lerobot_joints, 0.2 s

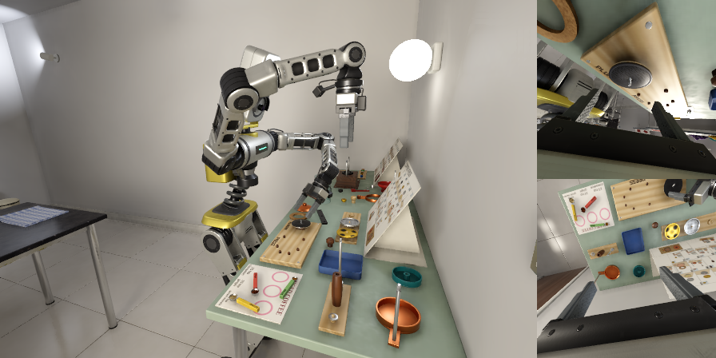R joints 142 31 -125 72 -48 101 -148, 467 -228 1221, 0 0 -100, 0 100 0, 110. L joints 85 41 -108 117 -61 54 -76, 264 38 889, -46 -48 -75, 71 -71 1, 93. Torso joints 406. Base. Camera 549 -974 1314, -38 89 -26, 92 38 -5
{"right_j1.pos": 142.3, "right_j2.pos": 31.0, "right_j3.pos": -124.8, "right_j4.pos": 72.2, "right_j5.pos": -48.5, "right_j6.pos": 101.1, "right_j7.pos": -148.5, "right_grip.pos": 100, "left_j1.pos": 85.5, "left_j2.pos": 40.6, "left_j3.pos": -108.3, "left_j4.pos": 116.6, "left_j5.pos": -60.6, "left_j6.pos": 54.5, "left_j7.pos": -76.5, "left_grip.pos": 84, "t1.pos": 406.3, "forward.pos": 0.0, "left.pos": 0.0, "turn_left.pos": 0.0}

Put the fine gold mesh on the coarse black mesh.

{"right_j1.pos": 140.6, "right_j2.pos": 29.3, "right_j3.pos": -126.3, "right_j4.pos": 75.0, "right_j5.pos": -45.8, "right_j6.pos": 97.7, "right_j7.pos": -137.0, "right_grip.pos": 100, "left_j1.pos": 88.7, "left_j2.pos": 43.7, "left_j3.pos": -110.1, "left_j4.pos": 118.6, "left_j5.pos": -59.8, "left_j6.pos": 59.2, "left_j7.pos": -81.6, "left_grip.pos": 70, "t1.pos": 405.4, "forward.pos": 0.0, "left.pos": 0.0, "turn_left.pos": 0.0}
